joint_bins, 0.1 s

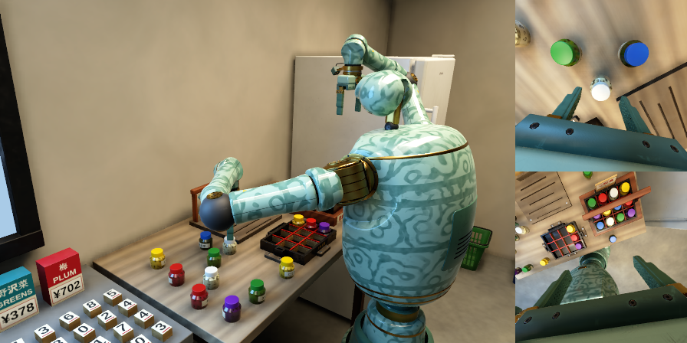R joints 147 40 -85 105 -100 145 -161, 332 -169 452, 0 0 -100, 0 -100 0, 110. L joints 78 57 -73 110 116 -113 -39, 469 284 79, 0 0 -100, 80 -60 0, 68. Torso joints 283. Base. Camera -373 994 642, 67 -67 -31, -70 -71 1

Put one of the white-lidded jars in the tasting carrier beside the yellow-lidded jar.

128 128 128 128 128 128 128 255 125 128 128 128 125 130 126 157 128 128 128 128
